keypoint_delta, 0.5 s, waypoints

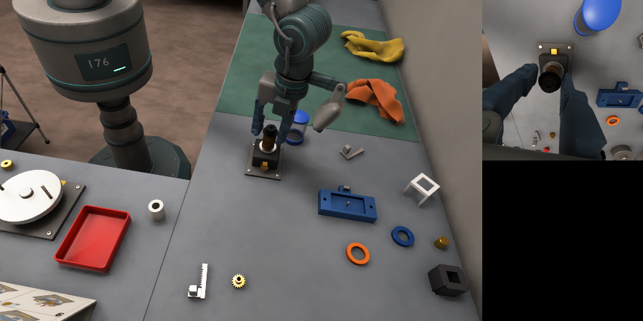R 116 490 484, -1 100 0, 91 1 -42, 43. Camera 1390, 5 77 64, 100 -6 0

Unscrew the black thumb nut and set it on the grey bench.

R479499488562501537441500464
